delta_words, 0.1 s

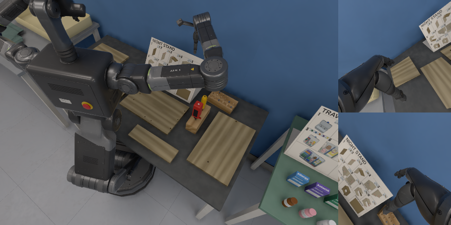R 154 665 907, 0 100 0, 23 0 97, 96, tips 15 -12 123, 23 106 124, 6 106 125, -10 40 67, -21 39 60. L -550 601 999, 0 100 0, -55 0 -84, 96, tips 15 12 123, 21 -106 124, 4 -106 125, -13 -107 122, -28 -104 102. Base. Camera 1050, 0 83 56, 100 0 0

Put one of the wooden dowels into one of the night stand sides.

R right 3 down 4 near 3 tipaway 0t500502501i500497500m500498500r500500500l500499501 L left 1 tipaway 0t500500500i500500500m500500500l500500500 B500500500
